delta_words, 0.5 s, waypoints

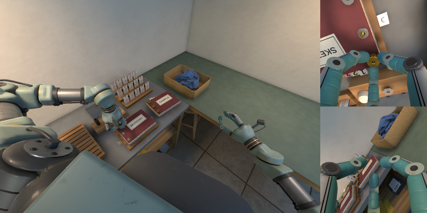R 332 505 383, -39 2 92, 10 99 2, 26, tips 0 -21 146, 18 10 146, -18 11 146. L -232 574 363, -1 100 0, -56 -1 -83, 17, tips 0 16 146, 14 -8 146, -15 -9 146. Base. Head 28 48. Camera 646, 0 75 66, 100 0 0

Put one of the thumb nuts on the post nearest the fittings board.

R left 1 down 1 open 1t500499499i500500500m500500500 L left 1 ccw 20 open 1t500502500i501499500m499499500 B500500500 E495500
